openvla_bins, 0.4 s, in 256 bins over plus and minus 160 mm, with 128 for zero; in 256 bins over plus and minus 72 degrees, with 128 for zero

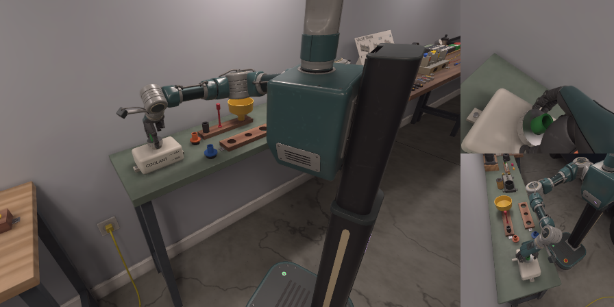R -290 -49 977, 7 84 54, -48 -45 76, 57, tips 17 10 125, 24 82 126, 6 82 125, -10 42 56, -22 42 51. Base. Camera 1389, -6 -84 -54

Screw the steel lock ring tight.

129 128 129 124 62 86 175 127 127 128 127 130 128 128 130 128 128 127 134 129 125 132 128 128 128
